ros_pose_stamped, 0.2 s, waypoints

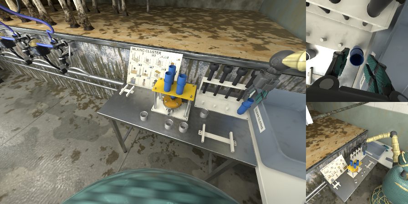R 682 -523 148, 0 0 -100, -26 -97 0, 52. Camera 131 7 623, 70 7 -71, 10 -100 0
pose: {position: {x: 0.6825, y: -0.5227, z: 0.1478}, orientation: {x: 0.992, y: -0.130, z: -0.002, w: 0.002}}
gripper: {position: 0.0524}

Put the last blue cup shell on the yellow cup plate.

pose: {position: {x: 0.6826, y: -0.5224, z: 0.1292}, orientation: {x: 0.992, y: -0.130, z: -0.001, w: 0.002}}
